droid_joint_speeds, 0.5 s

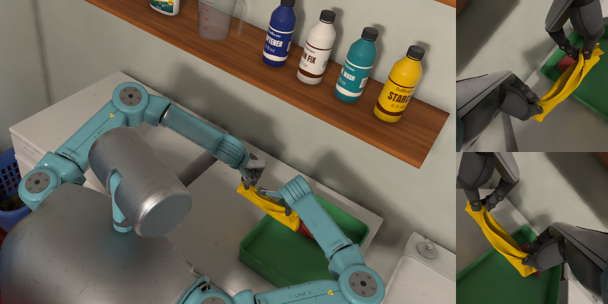R joints 105 46 -92 109 60 -68 60, 571 -173 1009, 6 1 -100, 99 15 6, 2, tips 16 34 125, 21 50 125, 6 52 125. L joints 118 9 -108 89 69 -63 78, 574 -30 1010, 5 -1 -100, -98 19 -5, 2, tips 17 -32 125, 21 -49 125, 5 -49 125. Torso joints 270. Base. Camera -306 -416 1982, 65 36 -67, 58 -80 14

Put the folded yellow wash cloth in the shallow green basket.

[-0.11, 0.42, 0.03, -0.23, 0.20, 0.33, -0.63, 1.00, 0.000, 0.000, 0.000, 0.000, 0.000, 0.000, 0.000, 0.000, 0.000, -0.41, -0.72, 0.36, -1.03, -0.19, -0.16, -0.36, 1.00, 0.000, 0.000, 0.000, 0.000, 0.000, 0.000, 0.000, 0.000, 0.000, 0.002, 0.000, 0.000, 0.000]
